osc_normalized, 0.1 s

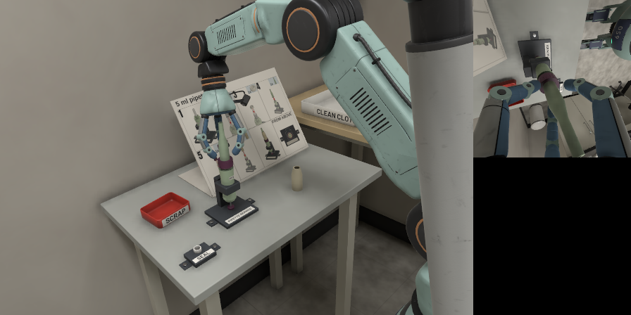R 493 -37 947, -25 21 -94, -71 62 33, 44, tips 0 -30 146, 27 15 147, -26 16 147. Base. Camera -105 541 1351, 62 -64 -46, -75 -65 -10

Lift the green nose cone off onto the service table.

[-0.006, 0.001, 0.011, -0.076, -0.085, 0.014, 0.36, 0.000, 0.000, 0.000, 0.000, 0.000, 0.000, 0.000, 0.000, 0.000, 0.000, 0.000, 0.000]
